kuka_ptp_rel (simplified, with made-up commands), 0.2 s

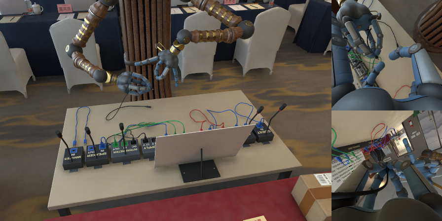R joints 104 41 -122 119 103 -46 -86, 510 -80 193, 30 93 -21, -16 26 95, 7, tips 0 -13 178, 15 0 178, 0 14 177, -11 0 177. L joints 52 69 -103 133 71 -60 81, 460 -22 229, 0 -57 -82, -100 0 0, 23, tips 0 21 163, 143 0 160, 0 -22 163, -146 0 157. Torso joints 384. Base. Camera 1768 -221 965, -79 15 -60, 19 98 0

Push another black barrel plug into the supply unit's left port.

R: PTP_REL {A1 -0.21, A2 0.22, A3 0.05, A4 0.10, A5 0.00, A6 0.24, A7 0.63}
R: GRIP(0.0)
L: GRIP(23.4)
L: SET_index({index_x -1.0, index_y 0.0, index_z 1.0})
